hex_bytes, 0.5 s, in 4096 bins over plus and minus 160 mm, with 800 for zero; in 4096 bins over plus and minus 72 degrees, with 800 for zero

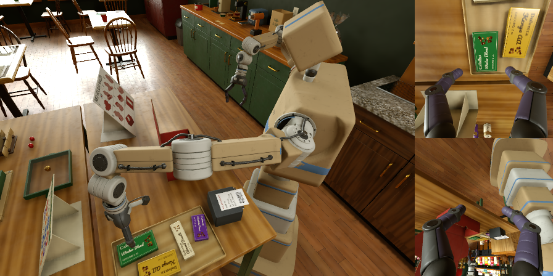R 168 650 1056, -16 90 -39, 92 0 -38, 66, tips 0 -42 146, 0 41 146. L -237 685 324, 0 100 0, 46 0 -89, 79, tips 0 48 146, 0 -48 147. Base. Camera 825, 1 66 75, 100 -2 0

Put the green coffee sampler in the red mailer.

7FD8087FE80080080079180080080080080080081D810AA37FF8017F24FC8008318008007D18008007FF801
